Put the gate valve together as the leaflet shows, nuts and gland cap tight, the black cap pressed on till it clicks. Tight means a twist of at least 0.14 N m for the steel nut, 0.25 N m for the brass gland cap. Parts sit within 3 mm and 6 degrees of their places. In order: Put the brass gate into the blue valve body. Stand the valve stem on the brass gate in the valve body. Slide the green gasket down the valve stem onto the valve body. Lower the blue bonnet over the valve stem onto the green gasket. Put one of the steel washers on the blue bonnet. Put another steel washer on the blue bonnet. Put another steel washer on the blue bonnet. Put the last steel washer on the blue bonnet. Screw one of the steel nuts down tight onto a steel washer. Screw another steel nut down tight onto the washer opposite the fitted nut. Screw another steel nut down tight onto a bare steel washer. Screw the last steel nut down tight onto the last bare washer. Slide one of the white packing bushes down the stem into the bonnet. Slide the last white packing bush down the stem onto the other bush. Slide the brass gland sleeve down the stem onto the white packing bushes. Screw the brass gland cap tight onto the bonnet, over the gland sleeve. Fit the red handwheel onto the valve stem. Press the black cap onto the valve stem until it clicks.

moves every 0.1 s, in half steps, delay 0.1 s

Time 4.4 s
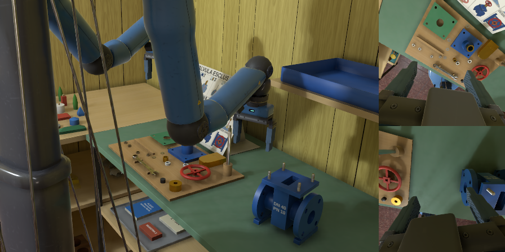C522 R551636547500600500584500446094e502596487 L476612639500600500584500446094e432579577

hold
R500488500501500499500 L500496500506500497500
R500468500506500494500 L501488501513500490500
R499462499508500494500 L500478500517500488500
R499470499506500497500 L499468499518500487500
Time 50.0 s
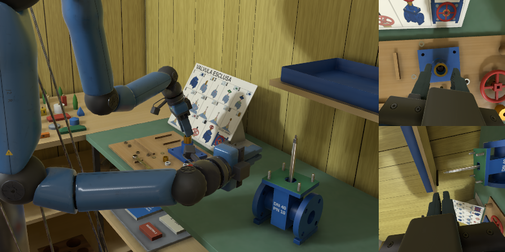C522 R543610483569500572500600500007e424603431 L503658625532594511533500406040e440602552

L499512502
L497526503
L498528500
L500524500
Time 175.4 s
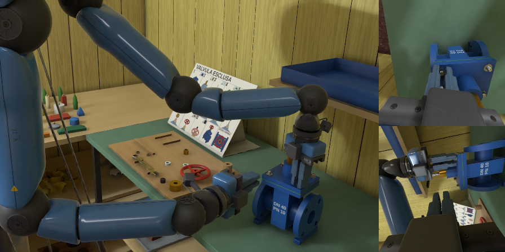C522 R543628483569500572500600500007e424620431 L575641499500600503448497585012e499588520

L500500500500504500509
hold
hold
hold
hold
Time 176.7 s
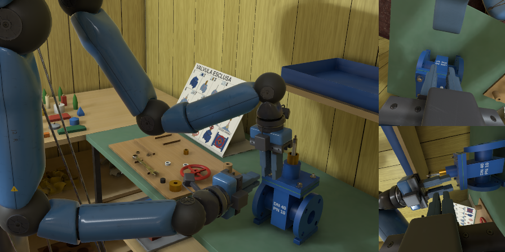C522 R543628482569500572500600500007e424620431 L551635502514599499424512564021e473610526

L415528597492448494500
L420530602493446498500
L421530604494444500500
L421530604495442503500
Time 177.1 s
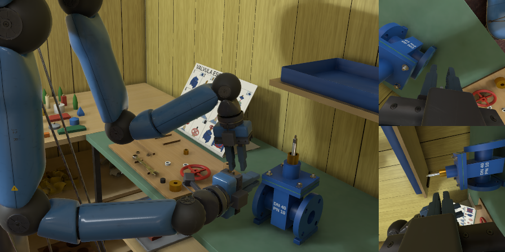C522 R543628483569500572500600500007e424620431 L535641521519598499407518533021e456617534

L421530606495440505500
L421530606496438507500
L419530605496438509500
L419530605496438509500
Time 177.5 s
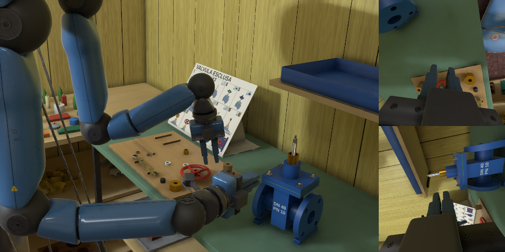C522 R543628483569500572500600500007e424620431 L518647543515599502402515488021e438620540

L419530605496438509500
L419530605497438511500
L417530605497438511500
L417530605495440512500
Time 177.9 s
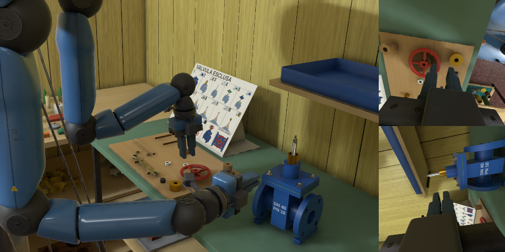C522 R543628483569500572500600500007e424620431 L500653566506600503417507445021e427620538

L418530603495440512500
L418530603498440509500
L421530604499442504500
L421530604500446502500
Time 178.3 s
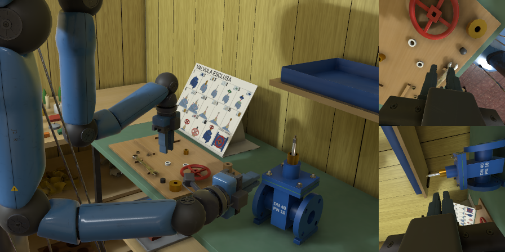C522 R543628483569500572500600500007e424620431 L481660591500600499453499412021e427620535

L421530604502448501500
L423528604502450500500
L426528599502454500500
L435524586502462501500
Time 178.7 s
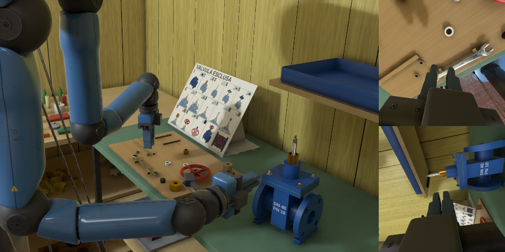C522 R543628483569500572500600500007e424620431 L464666613501600499488499401021e432621541

L446520571502472501500
L461514549500480502500
L475508531500488502500
L487504516502494501500
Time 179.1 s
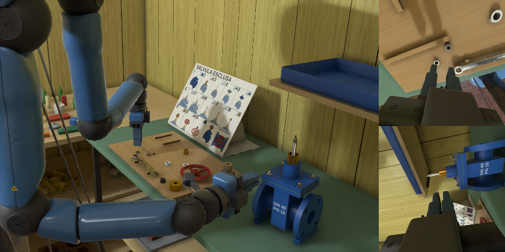C522 R543628483569500572500600500007e424620431 L456670624500600499504499400021e434620548

hold
hold
L500498500500500500500
hold
L500500502
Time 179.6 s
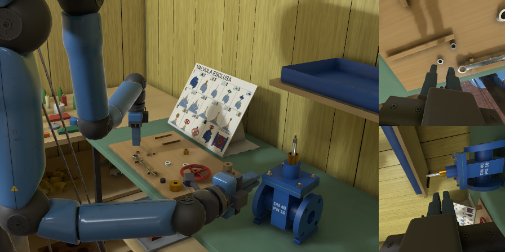C522 R543628483569500572500600500007e424620431 L455670625500600500505500400021e434620548

R500506500 L500506500
R500514500e500514500 L500514500e500514500
R500514500e498518500 L500516500e500518500
R500506500e498512500 Le500512500
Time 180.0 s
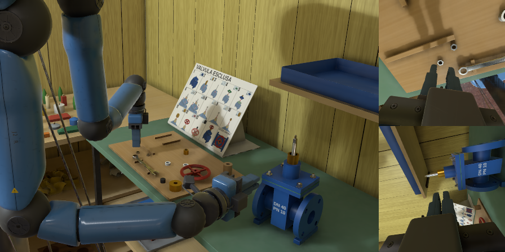C522 R543630483569500572500600500007e424621431 L455672625500600500505500400021e434621548

hold
hold
L500502500
L503512503500498500500
L505522505
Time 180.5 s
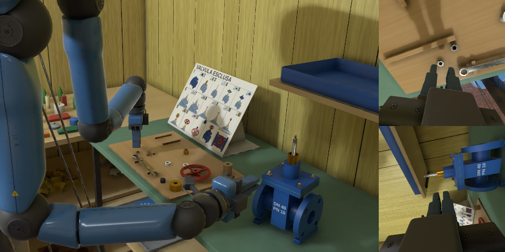C522 R543630483569500572500600500007e424623431 L455672625500600500505500400021e434623549

L503524503500498500500
L500524502
L500522500
L500518500500500500489
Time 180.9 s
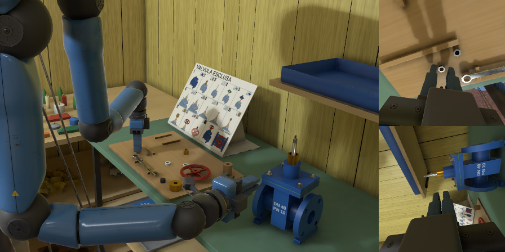C522 R543630483569500572500600500007e424623431 L456678626500600500506500400021e435623549

hold
L500502500
hold
L500496498
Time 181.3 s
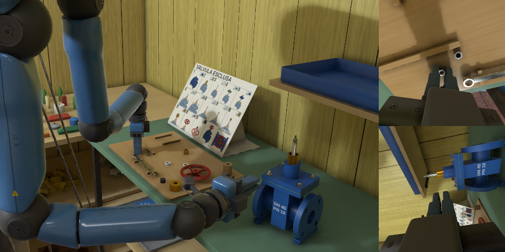C522 R543630483569500572500600500007e424623431 L456680626500600500506500400013e435623549

L505476495500498500497
L517458485500494500500
L546458462500486500500
L575466436500478498500
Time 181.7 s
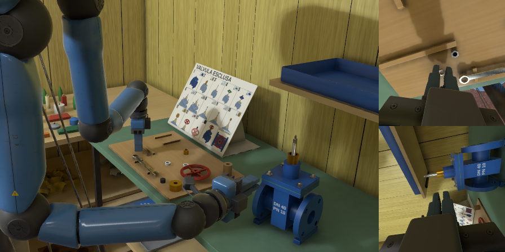C522 R543630483569500572500600500007e424623431 L458675625500600500509500400012e434623548

L586464425500474498500
L590460422500470500500
L590454422500468500500
L588450424501466498500
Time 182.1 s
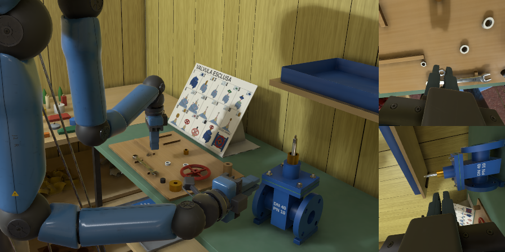C522 R543630483569500572500600500007e424623431 L478666607499600501531501405012e434623542

L589448426504464491500
L591446428506464484500
L591444428507464480500
L591442428505462478500
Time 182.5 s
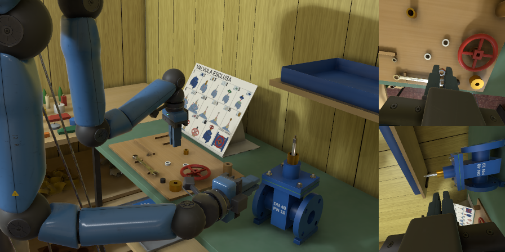C522 R543630483569500572500600500007e424623431 L495656593504600505552502415012e434623542

L591442428500462475500
L593444427496462474500
L593444427492462475500
L593442425490462476500
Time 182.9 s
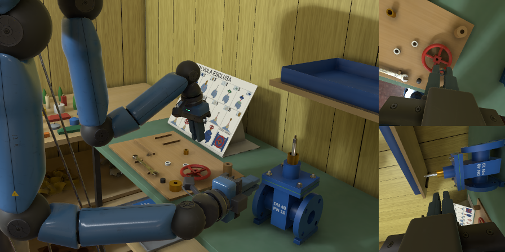C522 R543630483569500572500600500007e424623431 L514643577519598511574493433012e438623543

L593442425486462477500
L593442425482462478500
L592442424480464478500
L592442424479464481500
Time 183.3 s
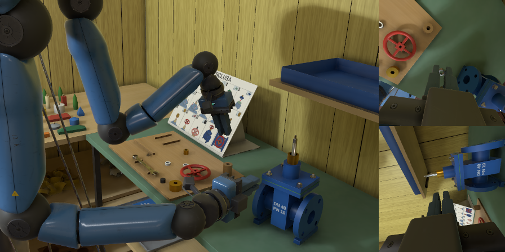C522 R543630483569500572500600500007e424623431 L534631561532594509587475458012e451621543

L592442423476464485500
L590442424475464490500
L588442424475466492500
L588442423476468494500
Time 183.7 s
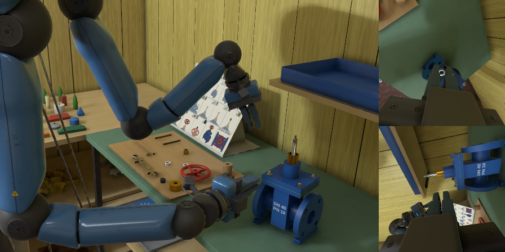C522 R543630483569500572500600500007e424623431 L557617542540591503591460493012e474613539

L588442423477468499500
L588446423479468505500
L587462421481468513500
L586486423484468520500
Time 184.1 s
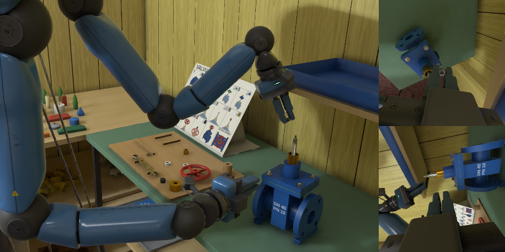C522 R543630483569500572500600500007e424623431 L573606527540592499590461518012e489603534

L570534435488468526500
L550578453492468527500
L523604476496472526500
L504610493498474525500
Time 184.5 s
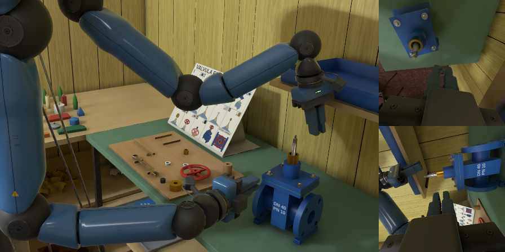C522 R543630482569500572500600500007e424623431 L589616512519598499587483546012e504586526

L494598501499478523500
L495576503503484520500
L497548503502490518500
L496524501501494514500
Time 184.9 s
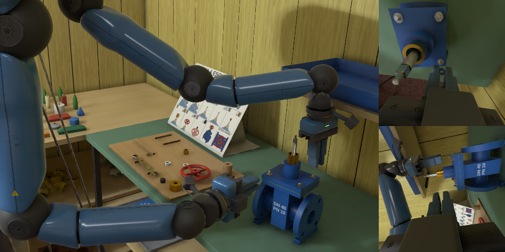C522 R543630483569500572500600500007e424623431 L588634512504600501582496557012e508581526

L499508502502498508500
hold
hold
hold
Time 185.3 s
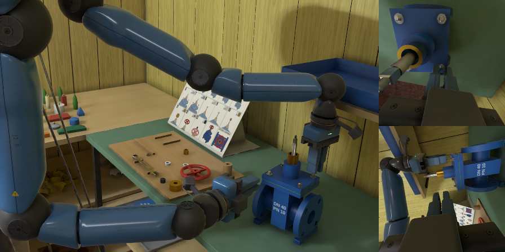C522 R543630483569500572500600500007e424623431 L588637512496600502581502559012e511574525

hold
hold
L498504499
L497508497
L497510497
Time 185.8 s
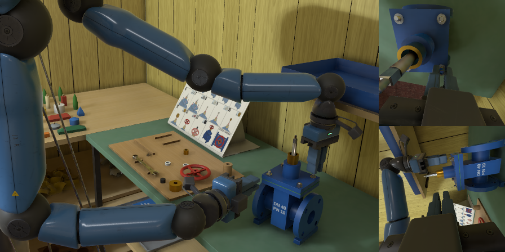C522 R543630483569500572500600500007e424623431 L588638512497600502581501559012e511575525

L500508498
L500508500
L498510500
hold
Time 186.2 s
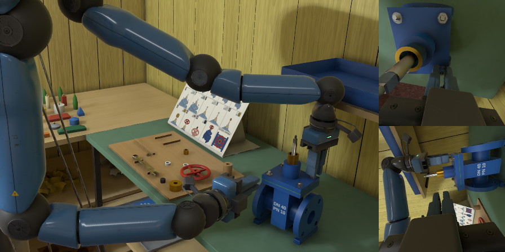C522 R543630483569500572500600500007e424623431 L588640512497600502581501559012e511574525

hold
L498502499499548502500
L498500499497596503500
L498500499497614503500
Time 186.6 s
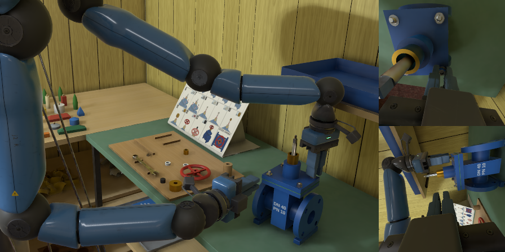C522 R543630483569500572500600500007e424623431 L588640512497600502593502538012e511575525

L498500499497614503500
L498500499497614503500
L498500499495614503500
L498500500495614505500
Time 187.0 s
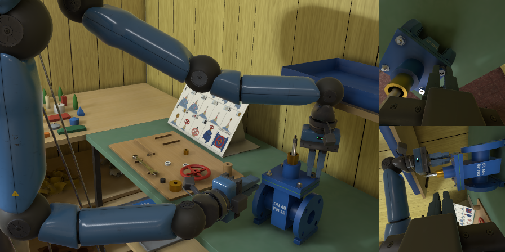C522 R543630483569500572500600500007e424623431 L588640512497600503593503463012e511575525

L498500500497616503500
L498500500497614503500
L498500499497614503500
L498500499497614503500
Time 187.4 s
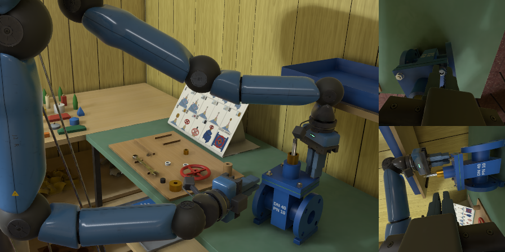C522 R543630483569500572500600500007e424623431 L587640512497600502521503402012e511575525

L498500499497614503500
L498500499497614503500
L498500499497614503500
L498500499497614503500
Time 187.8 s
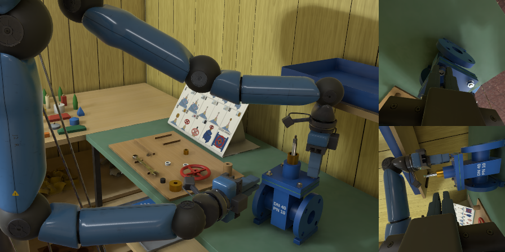C522 R543630483569500572500600500007e424623431 L587640512497600502448501415012e511575525

L498500499495614503500
L498500499495616505500
L498500499497614503500
L498500499497614503500
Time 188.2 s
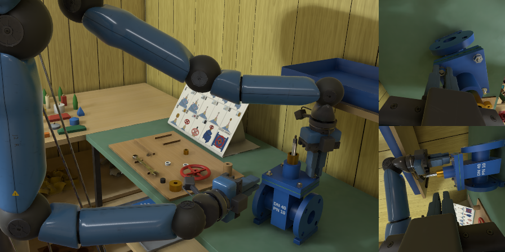C522 R543630483569500572500600500007e424623431 L588640512497600502401497486012e511575525

L498500499497616503500
L498500499497614503500
L498500499497614503500
L498500499497614503500
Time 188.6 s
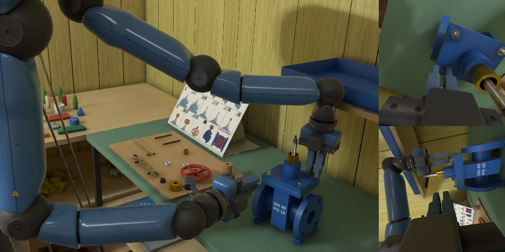C522 R543630483569500572500600500007e424623431 L588640512497600502425496566012e511575525

L498500499497606503507
L498500499497566503500
L498500499499524502500
hold
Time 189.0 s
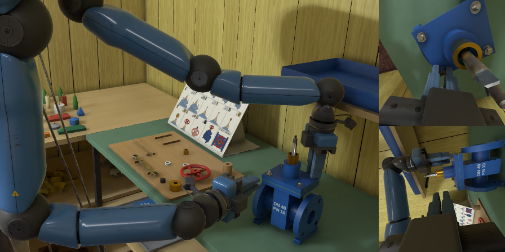C522 R543630483569500572500600500007e424623431 L587640512497600502489498599019e511575525

L500498500500490500500
L500498500502450500500
L500498500503406497500
L500498500503386497500
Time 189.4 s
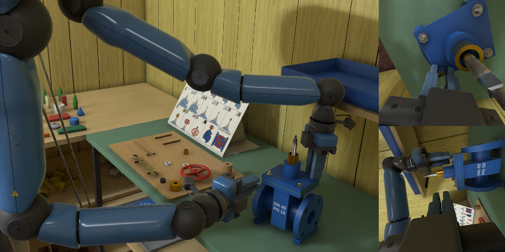C522 R543630483569500572500600500007e424623431 L587640512496600502473497596019e511574525

L498498500503384497500
L500498500503382497500
L500500500504384499500
L500500500504384499500
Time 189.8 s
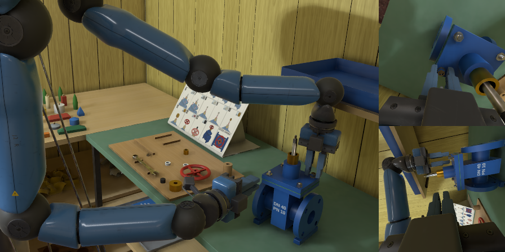C522 R543630483569500572500600500007e424623431 L587640512497600502405496530019e511574525

L500500500503382497500
L500498500503382497500
L498498500504384499500
L498500500504384499500
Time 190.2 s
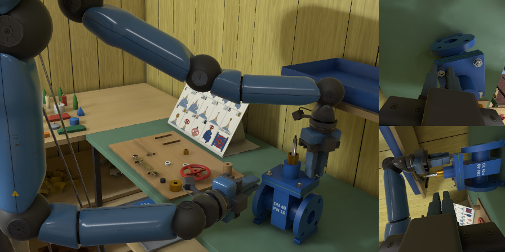C522 R543630483569500572500600500007e424623431 L588640512497600502411498454019e511575525

L500500500505382497500
L500500500505382497500
L500498500503384497500
L498500500503384497500
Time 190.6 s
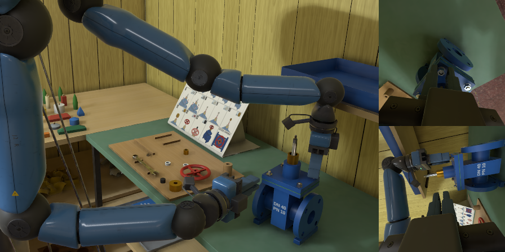C522 R543630483569500572500600500007e424623431 L587640512497600503491502400019e511575525

L498500500503384497500
L500500500503384497500
L500498500503384497500
L500498500503382497500
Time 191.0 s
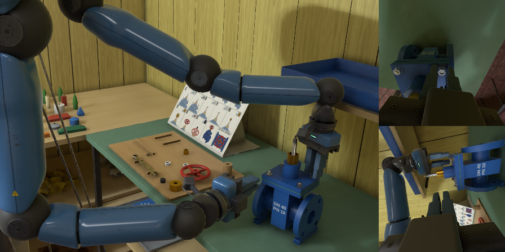C522 R543630483569500572500600500007e424623431 L587640512497600503571504430019e511575525

L500500500503382497500
L500500500503384497500
L500500500503386497491
L500498500503396497500
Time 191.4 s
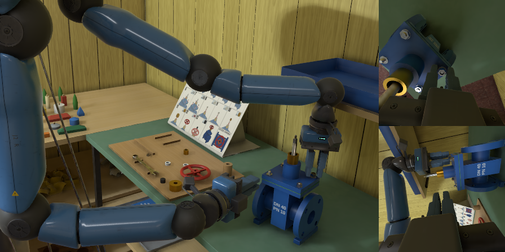C522 R543630483569500572500600500007e424623431 L587640512496600503600504500019e511574525

L500498500501412498500
L500500500502448500500
L498500500
L498500499500498500497
